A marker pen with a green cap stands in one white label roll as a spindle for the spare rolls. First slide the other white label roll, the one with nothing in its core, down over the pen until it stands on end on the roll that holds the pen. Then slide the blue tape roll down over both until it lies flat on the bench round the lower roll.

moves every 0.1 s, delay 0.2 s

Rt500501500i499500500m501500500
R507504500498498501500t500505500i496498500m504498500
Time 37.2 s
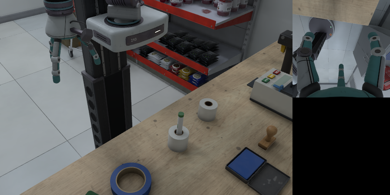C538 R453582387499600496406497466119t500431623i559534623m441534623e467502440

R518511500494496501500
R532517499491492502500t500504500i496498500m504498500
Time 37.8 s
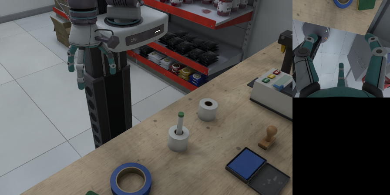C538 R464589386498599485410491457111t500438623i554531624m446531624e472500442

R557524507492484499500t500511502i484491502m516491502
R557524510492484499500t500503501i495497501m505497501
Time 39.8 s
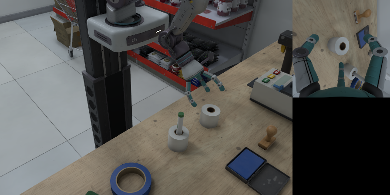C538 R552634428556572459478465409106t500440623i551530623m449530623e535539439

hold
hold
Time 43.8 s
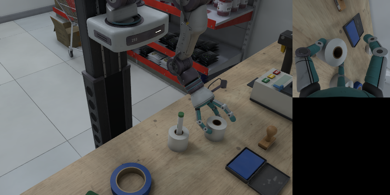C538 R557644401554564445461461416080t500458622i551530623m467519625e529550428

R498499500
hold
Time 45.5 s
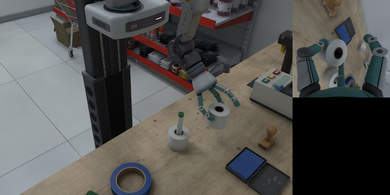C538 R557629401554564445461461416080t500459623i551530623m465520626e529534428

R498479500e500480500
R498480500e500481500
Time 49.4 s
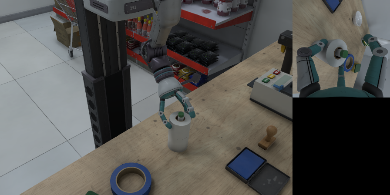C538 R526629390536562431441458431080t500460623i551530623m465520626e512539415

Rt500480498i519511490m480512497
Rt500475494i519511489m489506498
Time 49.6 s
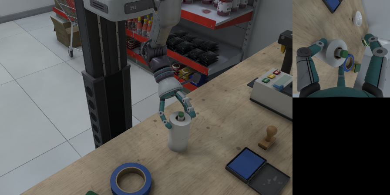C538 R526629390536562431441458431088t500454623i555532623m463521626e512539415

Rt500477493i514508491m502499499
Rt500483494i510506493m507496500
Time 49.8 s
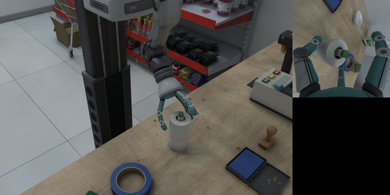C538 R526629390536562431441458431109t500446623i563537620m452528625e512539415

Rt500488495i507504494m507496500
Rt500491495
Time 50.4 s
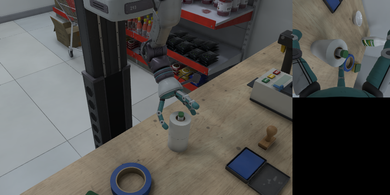C538 R526629390536562431441458431119t500413611i581547607m456525624e512539415

hold
hold
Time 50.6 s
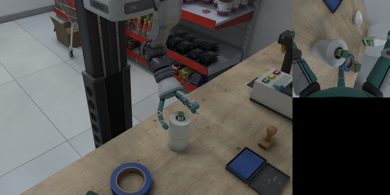C538 R526629390536562431441458431119t500406606i581547607m456525624e512539415

R499500500
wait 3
R493489502500502499500
R485478502500504498500
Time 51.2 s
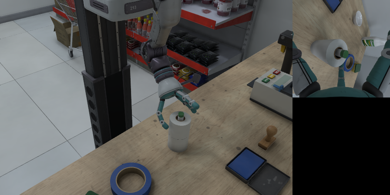C538 R526629390536562431441458431119t500406606i581547607m457525623e512539415

R473471498500509497500
R462471492500513496500
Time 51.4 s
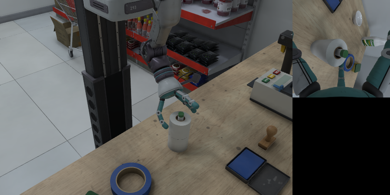C538 R525628391536562431441458431119t500406606i581547607m457525623e512538414

R455478485500516496500
R452488479500518496500
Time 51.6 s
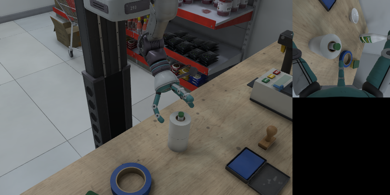C538 R522624391534562429438459433119t500406606i581547607m457525623e509533413

R452500474499518496500
R453511472498517496500
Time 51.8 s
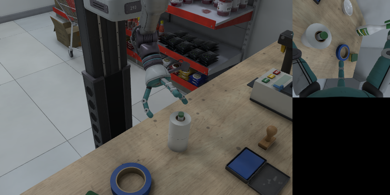C538 R512617388527561426428461442119t500406606i581547607m457525623e503529411

R457521472496516496500
R462528472496514496500
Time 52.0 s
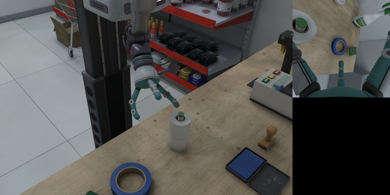C538 R505616384521560423422463449119t500406606i581547607m457525623e496528408

R468534471495512496500
R474538472495510496500
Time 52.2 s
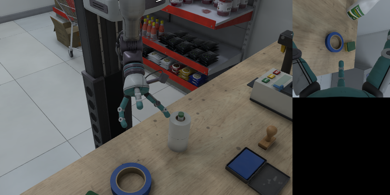C538 R494621377512558419415465462119t500406606i581547607m457525623e489532407

R482538475495507496500
R490534479495504497500
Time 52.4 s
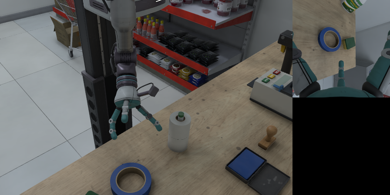C538 R487627371507555417411466470119t500406606i581547607m457525623e484540407

R496521488497502498500
R499508496
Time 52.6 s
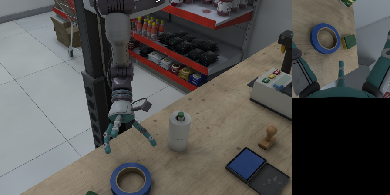C538 R484633366504553415409468476119t500406606i581547607m457525623e481548408

hold
R500500501
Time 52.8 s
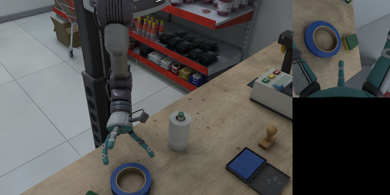C538 R482640362503549413407469479119t500406606i581547607m457525623e480555409

hold
hold
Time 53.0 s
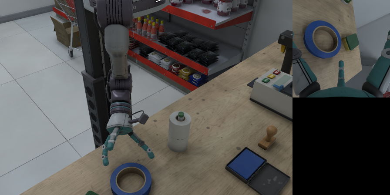C538 R482641362503549413407469479119t500406606i581547607m457525623e480555409

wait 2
R501500501
hold
R500500500
hold
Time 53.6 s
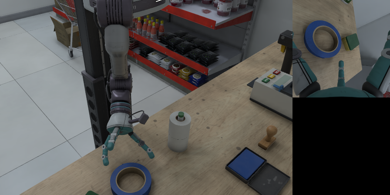C538 R482641362503550413407469479119t500406606i581547607m457525623e480555409

R500505495499500500500
R502514486498500500500
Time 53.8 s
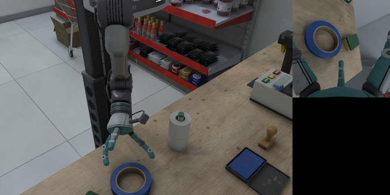C538 R483641362503549413407469479119t500406606i581547607m457525623e480555409

R502519481497499500500
R502519482
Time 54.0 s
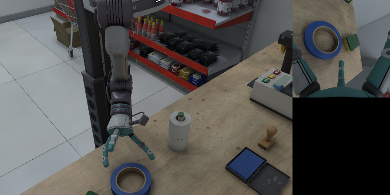C538 R483641361503549413407469479119t500406606i581547607m457525623e480556409

R501513488499500500500
R500506495499500500500
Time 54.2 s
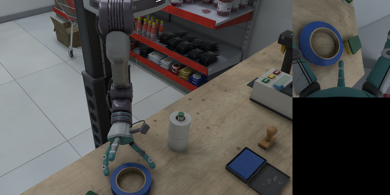C538 R483645357503547412407469480119t500406606i581547607m457525623e480561411

hold
hold
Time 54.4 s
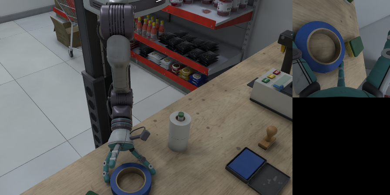C538 R483649354504547412407468480119t500406606i581547607m457525623e481565413

hold
Rt500501501m516491500
Rm513493502
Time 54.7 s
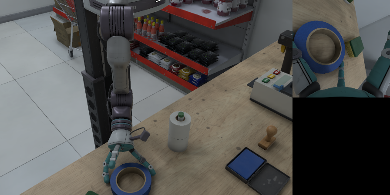C538 R483649354503546411407468480119t500406606i581547607m457525623e480566413

Rm517490499
Rt500501501m519489496
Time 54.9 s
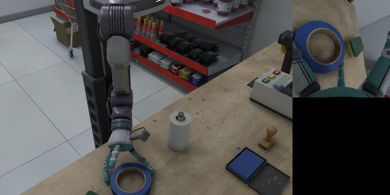C538 R483649354503546411407468480119t500406606i581547607m460523623e480566413

Rt500502502m519489495
Rm518490493
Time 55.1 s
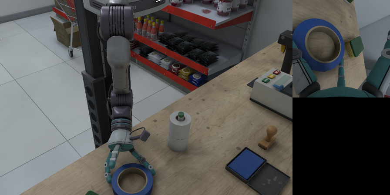C538 R483649354503546411407468480119t500406606i581547607m467519624e480566413

Rt500505504m518490492
Rt500508506m517490491
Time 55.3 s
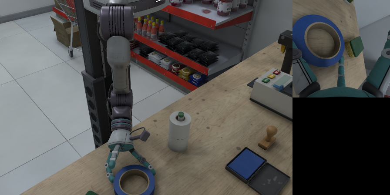C538 R483649354503546411407468480119t500405606i581547607m477513622e480566413

Rt500511508m517490491
Rt500513509
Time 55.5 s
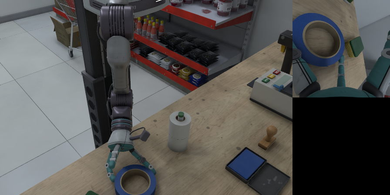C538 R483649354503546411407468480119t500404605i581547607m480512622e480566413

hold
hold
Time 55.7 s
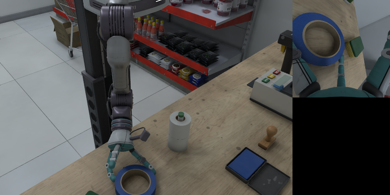C538 R483649354504546411407468480119t500405605i581547607m481511621e480566413

Rt500501500m487508500
Rt500501501m483510502
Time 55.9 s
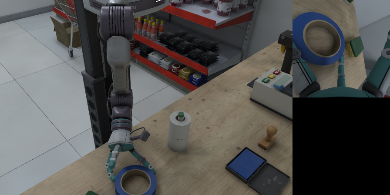C538 R483649354504546411407468480119t500405606i581547607m480511622e480566413

Rt500501501m481511502
Rm481511500
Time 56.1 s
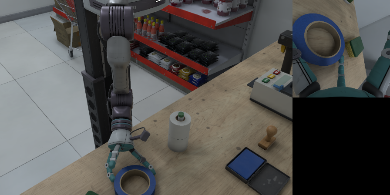C538 R483649354504546411407468480119t500407606i581547607m474515622e480566413

Rt500499499m487507497
Rm495503498
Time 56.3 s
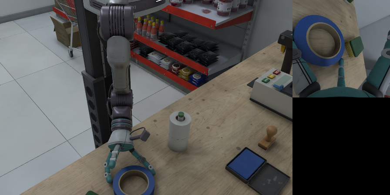C538 R483649354504546411407468480119t500407606i581547607m466520624e480566413

Rm501500499
Rm502499501
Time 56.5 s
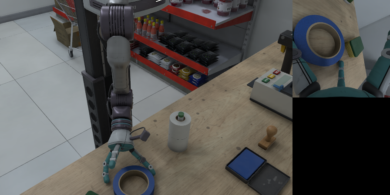C538 R483649354503546411407468480119t500406606i581547607m455526622e480566413

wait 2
R501492504501500500500
R503485508
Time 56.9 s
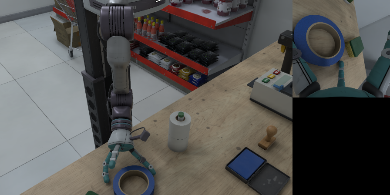C538 R483649354503546411407468480119t500406606i581547607m456525622e480566413

R505479511502499500500
R505479513503499500500
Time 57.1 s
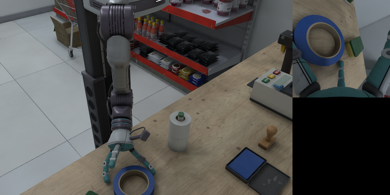C538 R483648355504547412407468480119t500406606i581547607m456525623e481565412

R503485509502499500500
hold
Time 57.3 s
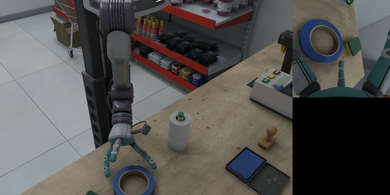C538 R484645356504547412407469479119t500406606i581547607m456525623e481559411

hold
hold
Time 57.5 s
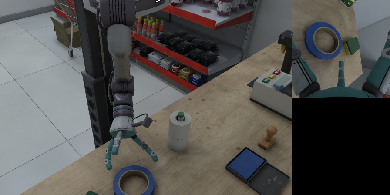C538 R485641359505549413408469477119t500406606i581547607m456525623e482555409

R500510491499500500500
R501519483498500500500
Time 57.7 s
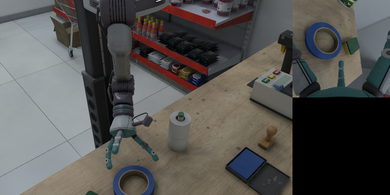C538 R485640359505549413408469477119t500406606i581547607m456525623e482555409

R501522481497500500500
R500517485
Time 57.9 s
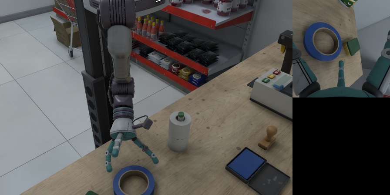C538 R485643357505549413408469477119t500406606i581547607m456525623e482556409

R500510492
hold
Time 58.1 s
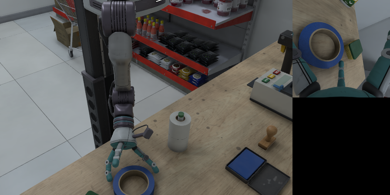C538 R486647353505547412408468478119t500406606i581547607m456525623e482562412

hold
hold
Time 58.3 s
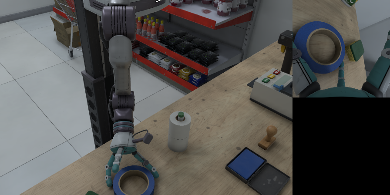C538 R486649351505546412408468478119t500406606i581547607m456525623e482566413

hold
Rt500501501m507496500
Rm516491501
Rm510494503
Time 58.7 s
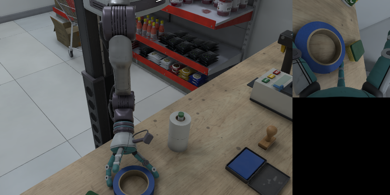C538 R486649351505547412408468478119t500406606i581547607m457525623e482566413

Rm519489497
Rt500501501m519489495
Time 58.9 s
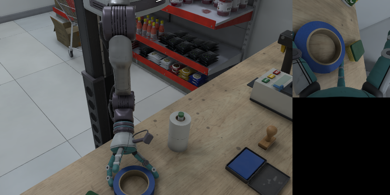C538 R486649351505547412408468478119t500406606i581547607m465520624e482566413

Rt500502502m519489494
Rt500504504m518490493
